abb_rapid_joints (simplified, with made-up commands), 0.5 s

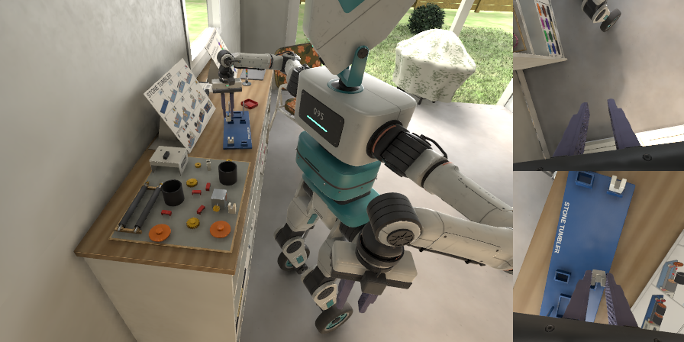R joints 107 118 -98 114 -94 99 -79, 220 -562 83, 0 1 -100, 97 -26 0, 23. L joints 127 88 -108 115 -80 106 -96, 339 430 177, 0 0 -100, -82 57 0, 32. Torso joints 370. Base. Camera 643 587 750, -35 -68 -64, -90 44 2
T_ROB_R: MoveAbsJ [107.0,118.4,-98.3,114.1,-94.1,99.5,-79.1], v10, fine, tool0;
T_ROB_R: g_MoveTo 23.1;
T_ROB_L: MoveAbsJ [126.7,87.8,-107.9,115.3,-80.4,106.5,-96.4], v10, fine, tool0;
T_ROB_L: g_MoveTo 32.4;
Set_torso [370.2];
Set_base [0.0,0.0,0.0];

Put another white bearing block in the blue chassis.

T_ROB_R: MoveAbsJ [105.9,122.1,-98.1,111.0,-96.0,97.8,-79.3], v80, fine, tool0;
T_ROB_R: g_MoveTo 0.3;
T_ROB_L: MoveAbsJ [126.6,87.8,-107.9,115.4,-80.5,106.4,-96.4], v10, fine, tool0;
Set_base [-0.1,0.0,0.0];
